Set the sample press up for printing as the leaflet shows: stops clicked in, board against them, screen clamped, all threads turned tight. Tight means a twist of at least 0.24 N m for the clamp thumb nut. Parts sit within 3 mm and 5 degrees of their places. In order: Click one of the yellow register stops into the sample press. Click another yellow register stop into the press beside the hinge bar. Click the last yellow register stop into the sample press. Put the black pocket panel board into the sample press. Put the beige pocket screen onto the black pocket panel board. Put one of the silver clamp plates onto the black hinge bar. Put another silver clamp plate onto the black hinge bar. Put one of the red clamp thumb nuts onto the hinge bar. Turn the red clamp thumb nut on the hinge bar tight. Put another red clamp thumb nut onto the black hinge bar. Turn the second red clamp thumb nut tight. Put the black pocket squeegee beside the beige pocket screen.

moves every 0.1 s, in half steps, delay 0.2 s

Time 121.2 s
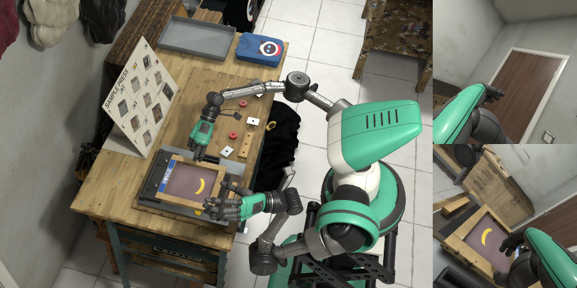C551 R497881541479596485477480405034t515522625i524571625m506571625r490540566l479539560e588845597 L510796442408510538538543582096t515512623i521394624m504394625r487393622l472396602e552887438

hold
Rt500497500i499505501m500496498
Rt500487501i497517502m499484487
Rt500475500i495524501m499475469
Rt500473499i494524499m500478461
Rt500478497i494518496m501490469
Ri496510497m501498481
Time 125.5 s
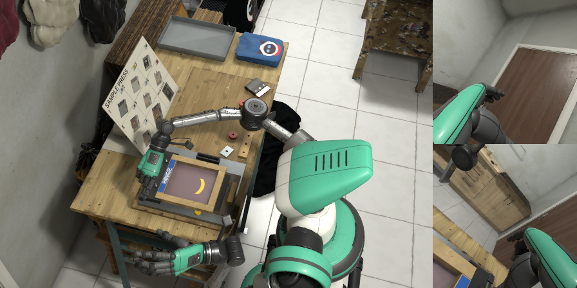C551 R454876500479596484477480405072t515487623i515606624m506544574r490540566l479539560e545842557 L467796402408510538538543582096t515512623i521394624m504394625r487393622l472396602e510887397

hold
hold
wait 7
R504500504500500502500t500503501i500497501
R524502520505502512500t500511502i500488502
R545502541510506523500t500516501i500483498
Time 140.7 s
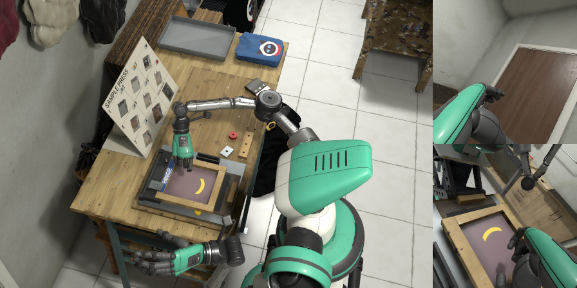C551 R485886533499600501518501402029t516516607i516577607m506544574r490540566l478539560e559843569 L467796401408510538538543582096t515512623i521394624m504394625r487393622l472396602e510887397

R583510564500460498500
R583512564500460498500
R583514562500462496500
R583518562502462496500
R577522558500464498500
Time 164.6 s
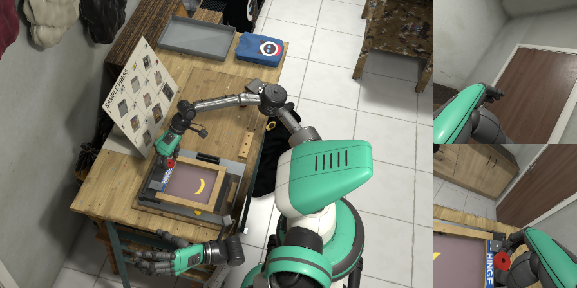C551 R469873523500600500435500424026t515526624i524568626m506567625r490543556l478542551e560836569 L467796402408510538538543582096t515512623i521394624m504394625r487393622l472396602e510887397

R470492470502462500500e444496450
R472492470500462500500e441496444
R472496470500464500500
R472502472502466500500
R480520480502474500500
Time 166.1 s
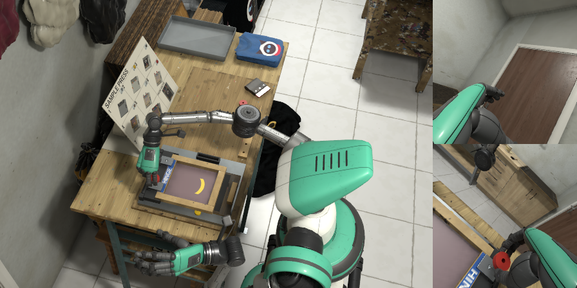C551 R457879511500600500486500401026t515526624i524568626m506567625r490543556l478542551e538841548 L467796401408510538538543582096t515512623i521394624m504394625r487393622l472396602e510887397

R502514500
R500512500
R500512500
hold
R500510502
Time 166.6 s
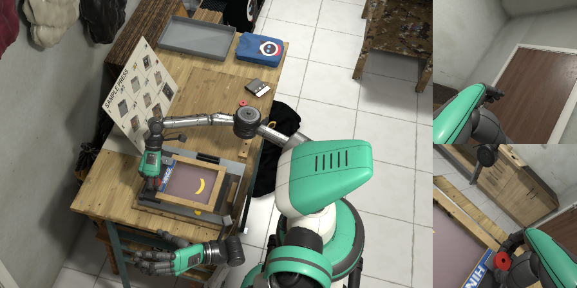C551 R457886511500600499486499401026t516526624i524568626m506567625r490543556l478542551e539844549 L467796401408510538538543582096t515512623i521394624m504394625r487393622l472396602e510887397

hold
hold
R500502500500500498500
R500496500e498490498
R498496502497500492500
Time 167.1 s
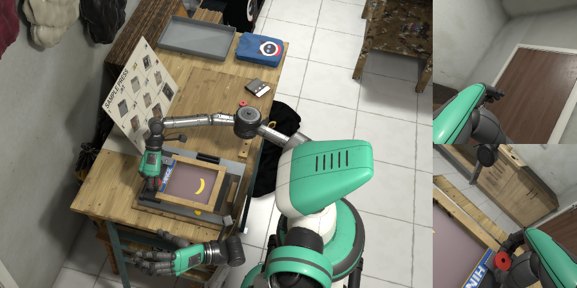C551 R458886511499600499486499401026t516526624i524567626m506567625r490543556l478542551e539844550 L468796401408510538538543582096t515512623i521394624m504394625r487393622l472396602e510887397

R496496502495500488500
R498498500t502527490
R500504500
R502508502500500498500
R502510502
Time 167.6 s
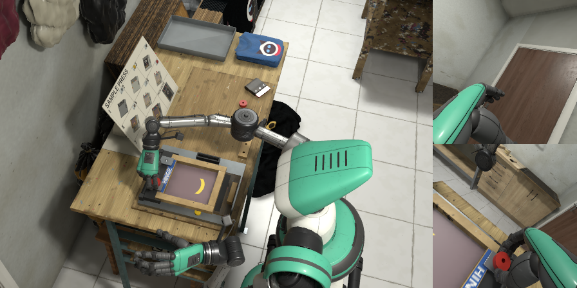C551 R457886511505600496486497401026t515526624i524567626m506567625r490543556l478542551e536843546 L467796401408510538538543582096t515512623i521394624m504394625r487393622l472396602e510887397

R500510500
hold
hold
hold
R502504502
R502504502500504500500
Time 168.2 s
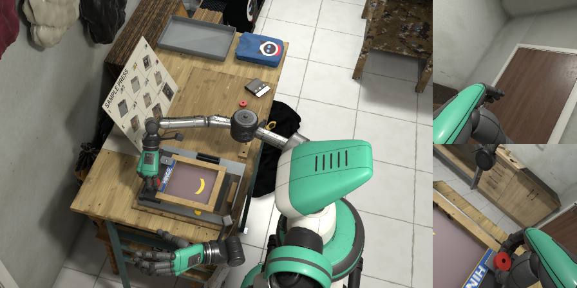C551 R457887511506600496486497401026t514526624i524567626m506567625r490543556l478542551e536844545 L467796401408510538538543582096t515512623i521394624m504394625r487393622l472396602e510887397

R500504500502514500500
R500504500502530500500t505527491
R500504500504558498500
R500504502504582498500e556480568
R500504502504592498500
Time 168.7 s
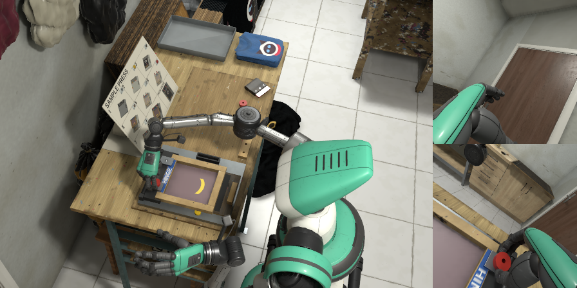C551 R457887511505600496471498404026t514526624i524567626m506567625r490543556l478542551e538844549 L467796401408510538538543582096t515512623i521394624m504394625r487393622l472396602e510887397

R500504502504594498500
R500502502506594498500e532450524
R500502502506594498500
R500502502506594498500
R500502502504582500500e492456481
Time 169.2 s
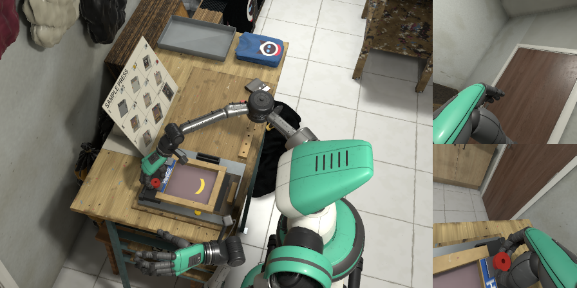C551 R457887511506600496409504458026t515525624i524567626m506566625r490543556l478542551e550836562 L468796401408510538538543582096t515512623i521394624m504394625r487393622l472396602e510887397

R500500502504548500500
R500500502502518498500
hold
hold
R502502498500510498500
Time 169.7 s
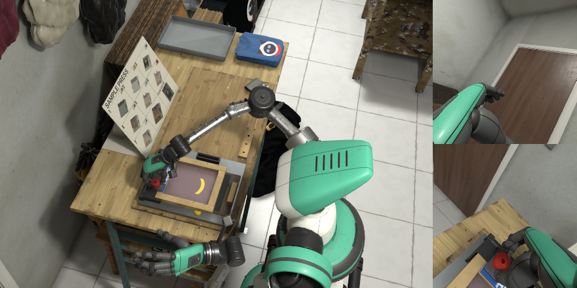C551 R457888511505600496400505504026t516525624i524566625m506566625r490543556l478542551e550827559 L467796401408510538538543582096t515512623i521394624m504394625r487393622l472396602e510887397

R504502496502526498500
R504502496504552498500e480478470
R502502498504576496500
R502500498504590496500e457478437
R500500496504594496500
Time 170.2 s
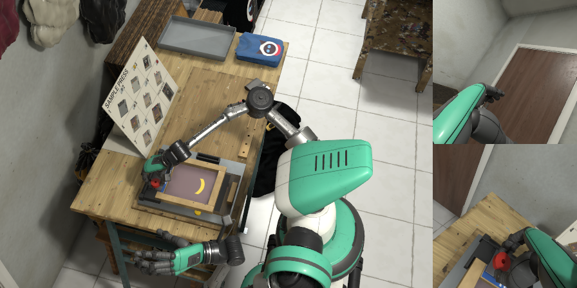C551 R457888511505600496405506531026t515525624i524566625m506566625r490543556l478542551e548824556 L467796402408510538538543582096t515512623i521394624m504394625r487393622l472396602e510887397

R500500496506594496500
R500500496506592496500e451506414
R498498498504592496500
R498498498504592496500
R498498498504592498500
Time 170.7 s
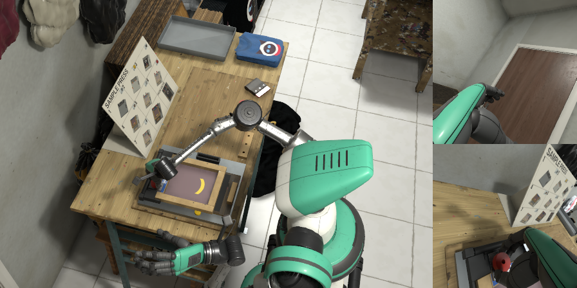C551 R457888511505600496461505592026t514525624i523566625m506566625r490543556l478542551e536822538 L468796402408510538538543582096t515512623i521394624m504394625r487393622l472396602e510887397

R498496496504586498500t506530490i498485495m500490496
R498498496502556498500
hold
hold
Rt507528490m499487495
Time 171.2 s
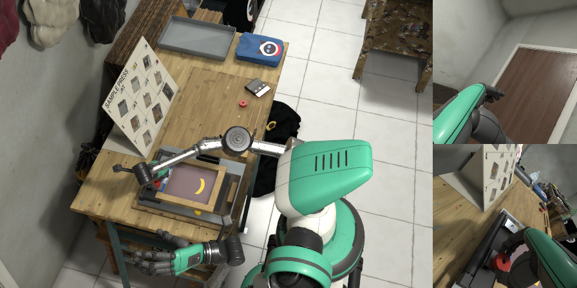C551 R457888511506600497526502596026t513525624i524566625m506567625r490543556l478542551e527832517 L467796401408510538538543582096t515512623i521394624m504394625r487393622l472396602e510887397

R498496498498502500500t506523493i498487496m499490496
R500496496500508500500t502509498i499495499m500496499
R502494496500512500500t500499500i500501500m501500500e495516488
R502494496498498500500t500499500i500501500m501501500
R502494498496472500500t500498500i500501500m500501500
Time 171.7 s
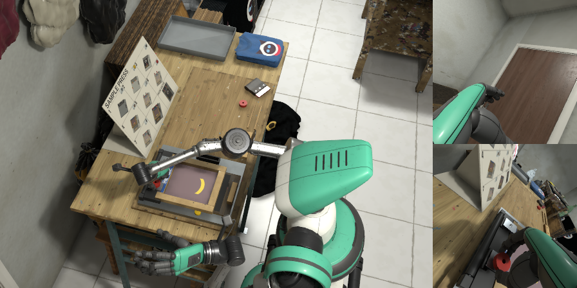C551 R457888511506600497530501595028t513525624i524567626m506568626r490543556l478542551e527833516 L467796402408510538538543582096t515512623i521394624m504394625r487393622l472396602e510887397

R502494498496438500500t500498500i500501500m500502500
R502498498494412500500t500495500i500504500m500504499r500499501l500500501e530476598
R502500500492398503500t501493500i500507499m500508499r500498504l501498503
R502500500492394503500t502495500i500506499l500499503
R502500500494392502500t502498500i500503500m500502500r500499506l501498505e552490594
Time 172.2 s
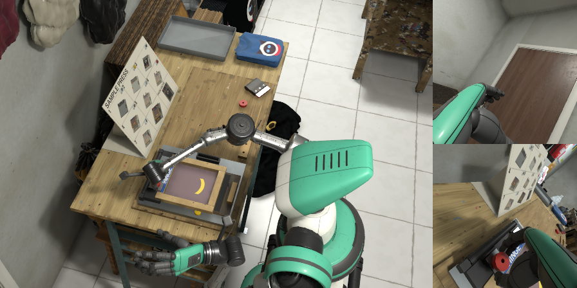C551 R457887511506600496482505598037t513521624i524572626m506573626r490542556l478542552e530830529 L467796401408510538538543582096t515512623i521394624m504394625r487393622l472396602e510887397

R504502500494392502500r500499505
R504500500492392503500i500499500m500498500r500499504l500500503e557510582
R502502502492392503500r500500502l500500502
R500502502492394503500r500500502l500500502
R498500502494398502500e533532539
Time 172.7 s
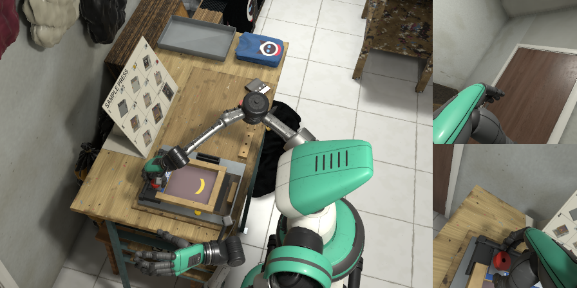C551 R458887511506600496412507547044t515517624i524577626m506576625r490540564l479539557e544829553 L468796401408510538538543582096t515512623i521394624m504394625r487393622l472396602e510887397

R498502504494404502500
R498502502492406503500
R498502502492406503500
R496502500492402501500
R496502500494400500500t500504500i500496500m500496500
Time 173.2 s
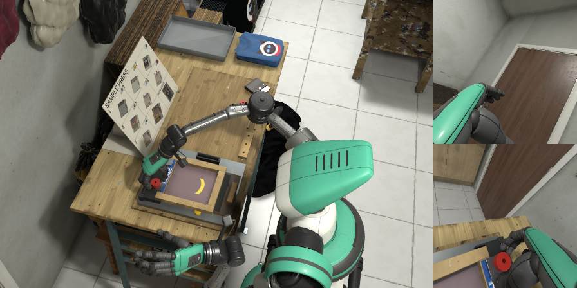C551 R458887511506600497413503450043t515517624i524576625m506576625r490540566l479539559e551838562 L468796401408510538538543582096t515512623i521394624m504394625r487393622l472396602e510887397

R498502498494400502500t500505500i500495500m500495500
R500500498494408502500i500495500m500495500
R502502498496440500500t500504500i500495500m500495500
R502502500498476500500t500504500i500495500m500495500
Rt500499500i500495500m500495500
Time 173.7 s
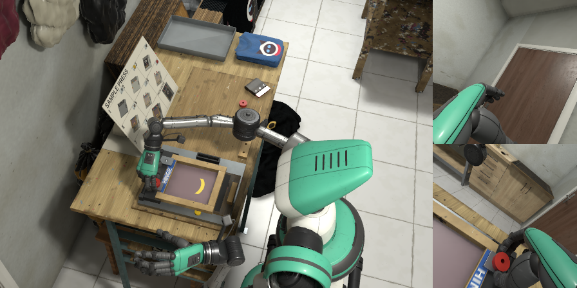C551 R457887511505600496481497402034t515522624i524571625m506571625r490540566l478539559e538846549 L467796401408510538538543582096t515512623i521394624m504394625r487393622l472396602e510887397

Ri500498500m500498500
R500500500t501509498i499496499m500495498l500500499
Rt502521495i498491497m500491496r500500497l500500497
R500500502502504500500t503529491i498486496m499487494l501500497
R500500502504536498500r500500497
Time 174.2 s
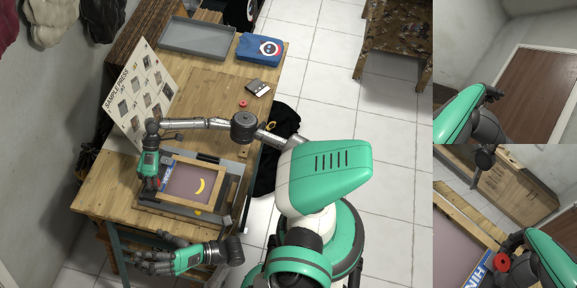C551 R457887511505600495486496401029t515523624i524567625m506567625r490540565l478539559e536847545 L467796401408510538538543582096t515512623i521394624m504394625r487393622l472396602e510887397

R502500500504574498500i498486496m499487495r500500497l501501498
R504498500504596500500l501501498e563488581
R504498500504602500500t503527491r500500497l500500498
R504498500504600498500r500500497l500500498
R504498498504596498500e526456522
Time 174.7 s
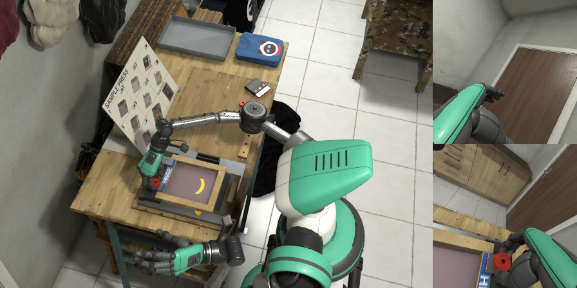C551 R457887511506600497437501422026t514525624i523567625m505566625r490540561l479540555e545846557 L467796402408510538538543582096t515512623i521394624m504394625r487393622l472396602e510887397

R504498498506596498500r500501498l500501498
R504498498506598498500
R504498498506600498500
R504496496506604496500r499501499l500501499e462466455
R504496496508606495500
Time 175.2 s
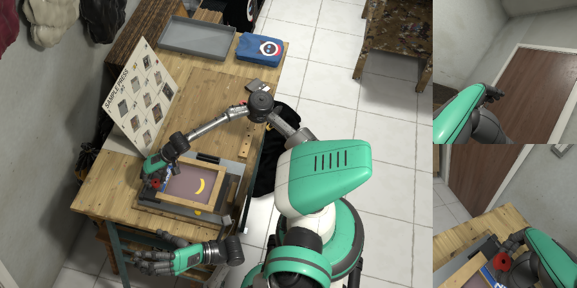C551 R457887511506600495401505492026t513525624i523567625m505566625r491541558l479541552e550836562 L467796402408510538538543582096t515512623i521394624m504394625r487393622l472396602e510887397

R504496496508608495500e442476422
R502494496508610495500t505527491r500501499
R502494496508610495500
R502494494508608495500e446508396
R500494494506606496500
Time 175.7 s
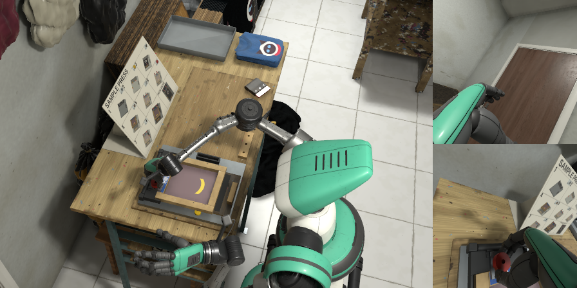C551 R457888511505600495445507583026t514525624i523567625m505566625r490542556l478542551e538830546 L467796402408510538538543582096t515512623i521394624m504394625r487393622l472396602e511887397

R500492494506600496500t504521494i499489497m500490497r500501500
R500490494504572498500t502507499i500496499m500496499r500501500
R502490496502536498500t501499500i500501500m500500499r500499500
R502488496500500500500t501498500m500500499r500499500
R502490498498470500500t501498500i499501500m500501499
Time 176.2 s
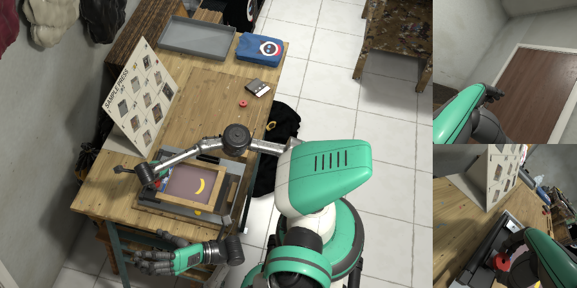C551 R457888511505600496522503597028t513525624i524568625m505568626r490543556l478542551e527836521 L467796402408510538538543582096t515512623i521394624m504394625r487393622l472396602e510887397

R502494498496434500500t500497500i499501500e522472570
R500498500494408502500t500494500i500504500m500504500r500500501l500499501
R502498500494396502500t501494500i500506499m501507499r500498503l500500503
R502500500494394502500m501507499r500499506l500499503e550486596
R502500500494396502500i500502500m501503500l501497504
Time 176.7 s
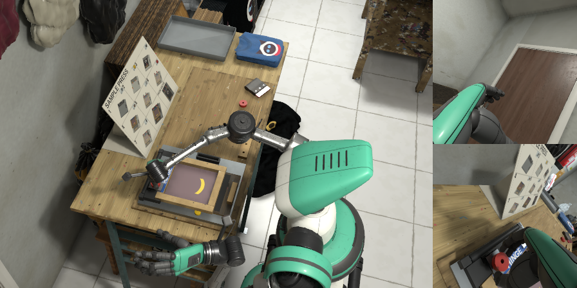C551 R457886511506600496472505596037t514520624i523573626m505572625r490542557l478541552e531832533 L467796401408510538538543582096t515512623i521394624m504394625r487393622l472396602e510887397

R504502502494396502500r500500503l501498505e555504582
R504502502492394503500r500500502
R502500502492394503500m500499500r500500502
R500500502492398503500t500501500r500500502l500500502e540528547
R498502502494400502500r500500502
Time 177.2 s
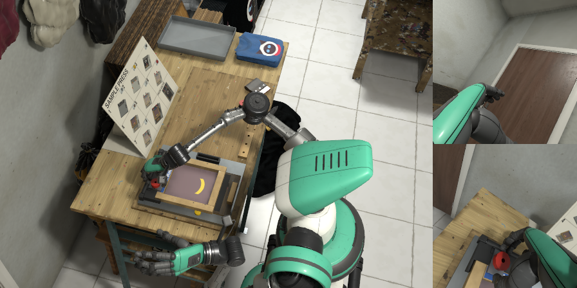C551 R458886511506600497408507539044t515517624i523576625m506577625r490540563l479539558e545831556 L467796401408510538538543582096t515512623i521394624m504394625r487393622l472396602e510887397

R498502504494402502500r500500502
R498502504492404503500
R496502502492404503500
R496502500494402500500i500499500
R498502500494400500500t500505500i500495500m500495500
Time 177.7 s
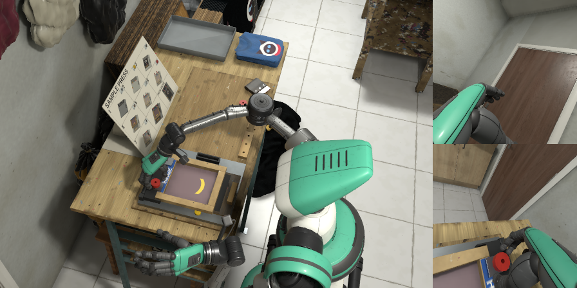C551 R457886512506600497418503443043t515518624i523576625m506576625r490540566l479539560e550840562 L467796401408510538538543582096t515512623i521394624m504394625r487393622l472396602e510887397

R498500498494402500500e437510421
R500502498494420502500i500495500m500495500
R500502498496458502500t500504500i500495500m500495500
R502506500500488500500t500499500i500495500m500495500
R502504502i500495500m500495500
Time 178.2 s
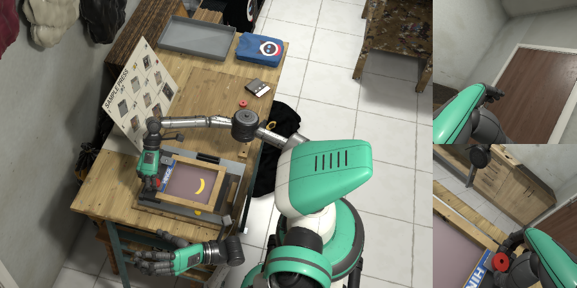C551 R457887511505600495484496401034t515522624i523570625m506571625r490540566l479539560e537846547 L467796401408510538538543582096t515512623i521394624m504394625r487393622l472396602e510887397

Ri500499500m500498500
Rt501510498i500495498m500496498r500500499l500500499
Rt502521495i499490497m500492497r500500497l501500497
R500500502502518498500t503529491i498486496m500488495
R502500502504556498500r500500497l501501497
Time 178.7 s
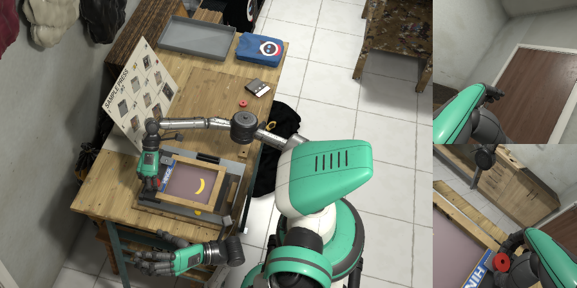C551 R457887511505600496486497401029t515523624i524567625m506566625r490540565l479539559e536846545 L467796401408510538538543582096t515512623i521394624m504394625r487393622l472396602e510887397

R502500502504586500500t502521495i498489497m499490497r500500497l501500497e563490583
R504500502504598500500
R504500500504598498500t503524493i498487496m499489496r500500497l500500498
R504500500504596498500t504527492i498485496m500487495l500500498
R504500500504596498500t505527491r499500497l500500498e519456515
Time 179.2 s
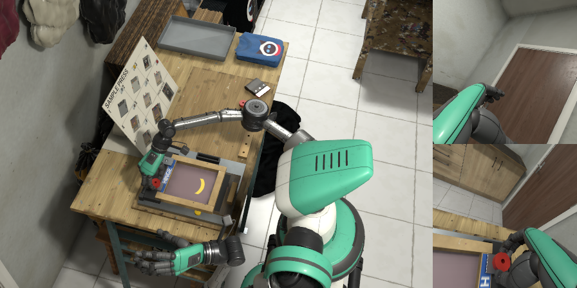C551 R457887511506600497431502428027t514525624i523567625m506566625r491540561l480539555e546844559 L467796401408510538538543582096t515512623i521394624m504394625r487393622l472396602e511887397

R504500498506596498500r499501498l500501498
R504498498506596498500i498485495
R504498496506600496500e471460464
R504498496508606495500r500501499l500501499
R504498496508608495500
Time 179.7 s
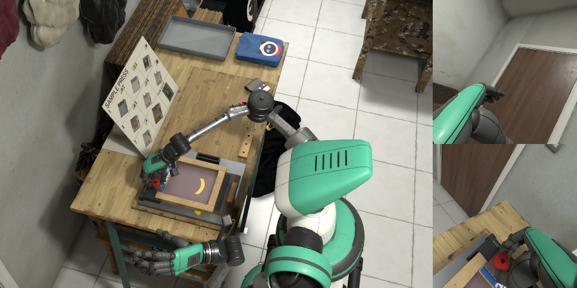C551 R457887512505600495400506508026t514525624i524567625m506566625r490541558l479540552e550835561 L467796402408510538538543582096t515512623i521394624m504394625r487393622l472396602e510887397

R502496496508610495500e441484418
R502496496508610495500r500501499l500501499
R500496494508610495500e446500400
R500494494506608496500
R500494494506606496500
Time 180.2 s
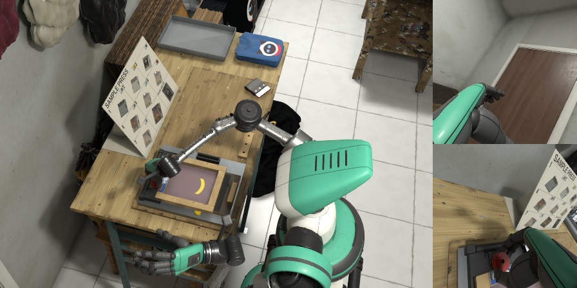C551 R457888511505600496452506588026t515525624i524566625m506566625r490542556l478542551e537829544 L467796402408510538538543582096t515512623i521394624m504394625r487393622l472396602e510887397

R500494496506590498500t502515496i499492498m500493497
R500492496504558498500t501501500i500499500m500499500
R500490496502520498500t501499500i500501500m500501500
R500490496500486500500t501498500i500501500
R500490498498456502500t501498500i500501500m500500499e516474549
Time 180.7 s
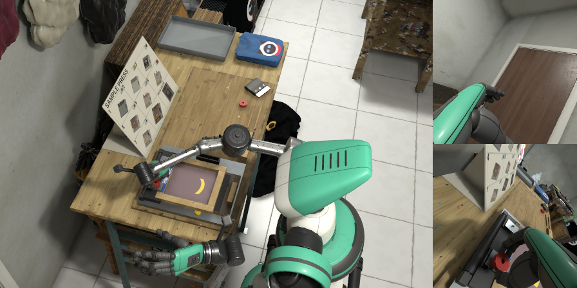C551 R457888511506600496524503597029t514524624i524568625m506568626r490542556l478542551e527835521 L467796401408510538538543582096t515512623i521394624m504394625r487393622l472396602e510887397

R502494500494424502500t500497500i500501500m500501499e527466582
R502498500494402500500t500494500i500507500m500506499r500498502l500499501
R502502500494394500500t500495500i499508499m500507499r500498506l501498505
R502500500494394502500t501497500i500506500r500499506l500498504e552488594
R502500500492394503500i500501500m500502500r500500504l501498506
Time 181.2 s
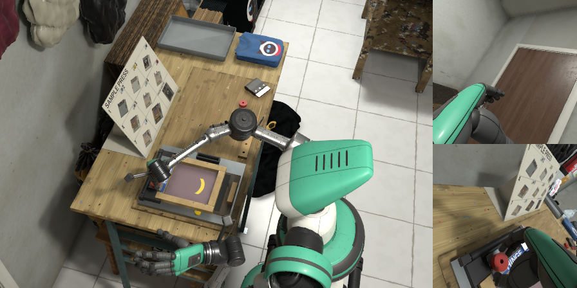C551 R457886511506600496465506593040t514519624i524574626m506573625r490541557l478541551e532830535 L468796401408510538538543582096t515512623i521394624m504394625r487393622l472396602e510887397

R504500500492394503500i500498500r500500502
R502502502492396503500t500501500i500498500m500499501r500500502l501500504e554516570
R500500504494396502500r500500502l500500502
R500500502494398502500r500500502
R498502502492400503500r500500502
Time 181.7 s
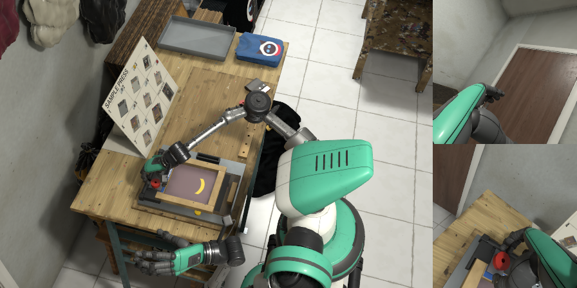C551 R458886511506600497403507523044t515517624i524576625m506576625r490540564l479539559e546831556 L468796402408510538538543582096t515512623i521394624m504394625r487393622l472396602e511887397

R496502504492404503500
R496500504492404503500
R498500502492402503500
R498502500492402503500t500503500i500497500m500497500
R498502498494402500500t500505500i500495500m500495500e443520434
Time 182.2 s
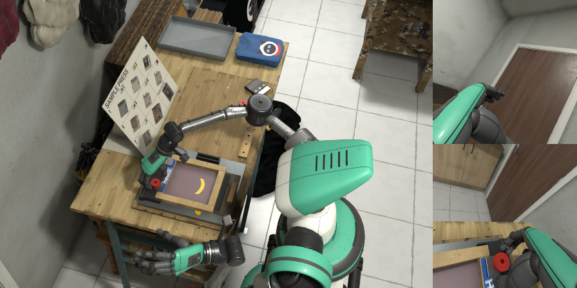C551 R457886512506600497423503437043t515518624i524576625m506576626r490540566l478539559e550841562 L467796402408510538538543582096t515512623i521394624m504394625r487393622l472396602e511887397

R498502498496404500500i500495500m500495500
R500502498496434502500t500504500i500495500m500494500
R502506498498472500500t500504500i500495500m500494500
R502506502t500499500i500495500m500494500
Ri500499500m500497500
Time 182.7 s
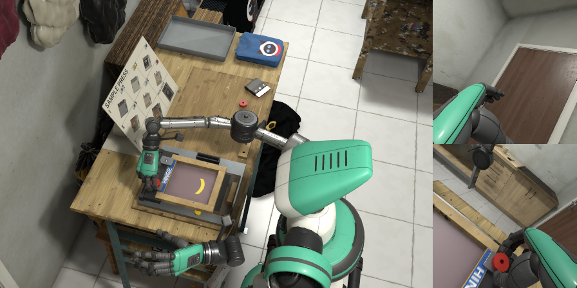C551 R457887511505600496485496401032t515522625i524569625m506569626r490540566l478539559e536846546 L467796401408510538538543582096t515512623i521394624m504394625r487393622l472396602e510887397

Rt501510498i499496499m500496498
Rt501521495i499491497m500491496r500500497l501501498
R500502502500504500500t502530491i498486496m500487494
R500500500502534500500r500500497l501500497
R502500500504570498500t503528491i498486496m499486495r500500497l500500498e552494574
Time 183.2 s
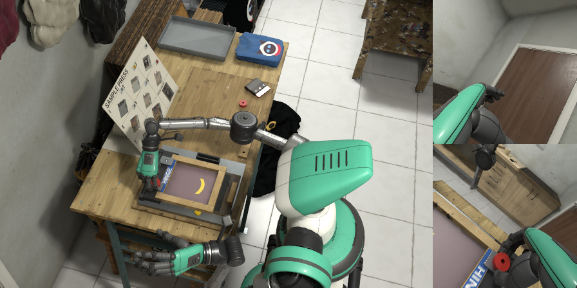C551 R457887511506600496486497401028t515524624i524567625m506566625r490540564l479539558e536846545 L467796401408510538538543582096t515512623i521394624m504394625r487393622l472396602e510887397

R504500502504592498500l500500498
R504500502504598498500r500500497l500500498
R504500500504598498500e546462545
R504500500506596498500r500501497l500501498
R504500498506596498500
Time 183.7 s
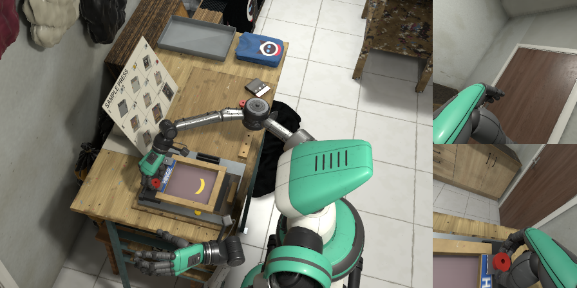C551 R457887511506600496426502433027t514525624i524566625m505566625r490540560l479540555e547844560 L467796401408510538538543582096t515512623i521394624m504394625r487393622l472396602e510887397

R504500498506596498500t505528491r500501498l500501498
R504498498506598498500e482454473
R504498498506602496500r499501498l500501498
R504498496508608495500
R502498496508610495500e444476424
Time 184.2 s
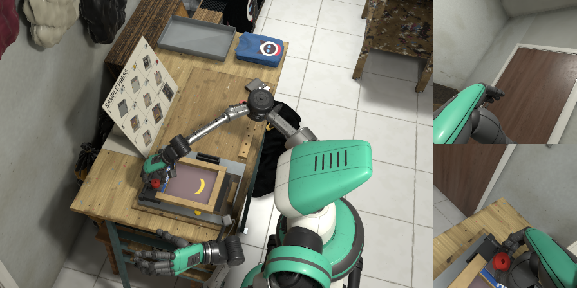C551 R457888511505600495400506506027t514525624i524566625m505566625r490541557l478541552e550832560 L467796402408510538538543582096t515512623i521394624m504394625r487393622l472396602e510887397

R502496496508610495500
R500496496508610495500
R500496496508608495500
R498494496506606496500e449520392
R498494496506604496500t503524492i498488496m500489495r500501500
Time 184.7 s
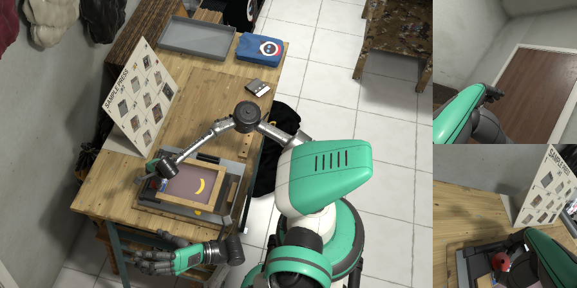C551 R457888511505600496460506591027t515524624i524566625m505565625r490542556l478542551e536828542 L467796402408510538538543582096t515512623i521394624m504394625r487393622l472396602e510887397

R500492496504578498500t501510498i499495499m500495498
R500492496502544498500t501500500i500501500m500500499r500499500
R500490496500506500500t501498500m500500499r500499500
R502490496500476500500t501498500i500501500m500500499
R502492498496442500500t501497500i500501500m500500499e521468563
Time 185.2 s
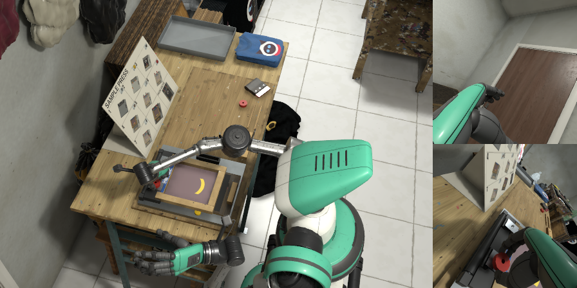C551 R457888511506600496523503597029t514524625i524568625m505568626r490542556l478542551e527835520 L467796401408510538538543582096t515512623i521394624m504394625r487393622l472396602e510887397

R500496500494414502500t500495500i500503500m500503500l500500501e531464588
R502498502494398502500t500494500i500507500m501507500r500499504l500499501
R502500500494394502500t500496500m501508500l501498505
R504502500494394502500t500499500i500503500m501505500r500499507l501499503e553490592
R504502500494394502500m500501500l501498504
